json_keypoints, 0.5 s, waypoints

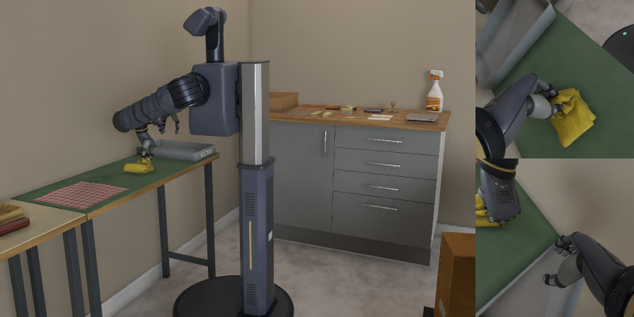R 473 -345 139, 0 1 -100, 96 28 0, 58, tips 15 10 124, 21 83 125, 4 83 125, -13 84 122, -28 85 109. L 482 -123 43, 8 42 -90, 17 89 43, 3, tips 16 -37 125, 22 -55 126, 4 -55 126, -13 -47 121, -28 -49 110. Base. Camera -706 1667 585, 36 -90 -25, -93 -37 -2
{"right": {"points": [473.3, -345.3, 259.3, 435.9, -355.6, 139.2, 510.7, -333.5, 139.3], "thumb": [15.4, 10.4, 124.4], "index": [21.3, 83.4, 125.0], "middle": [3.9, 83.4, 125.2], "ring": [-12.6, 83.6, 121.6], "little": [-27.8, 85.4, 109.2]}, "left": {"points": [472.7, -173.9, 151.7, 484.4, -112.9, 48.3, 480.4, -133.5, 38.3], "thumb": [16.1, -36.7, 125.0], "index": [22.4, -55.0, 126.1], "middle": [4.1, -54.8, 125.7], "ring": [-12.8, -47.3, 121.4], "little": [-27.5, -49.1, 109.6]}, "base": [0.0, 0.0, 0.000]}

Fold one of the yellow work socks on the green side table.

{"right": {"points": [473.1, -345.0, 258.9, 435.5, -355.3, 138.8, 510.6, -333.1, 138.9], "thumb": [15.4, 10.3, 124.4], "index": [21.3, 83.6, 125.0], "middle": [3.9, 83.8, 125.2], "ring": [-12.6, 83.8, 121.6], "little": [-27.8, 85.6, 109.1]}, "left": {"points": [472.9, -174.1, 150.1, 484.2, -115.0, 45.8, 480.8, -132.8, 37.3], "thumb": [17.0, -56.2, 117.6], "index": [20.4, -44.2, 121.9], "middle": [4.3, -50.3, 123.0], "ring": [-12.8, -49.7, 121.9], "little": [-28.5, -51.5, 110.1]}}
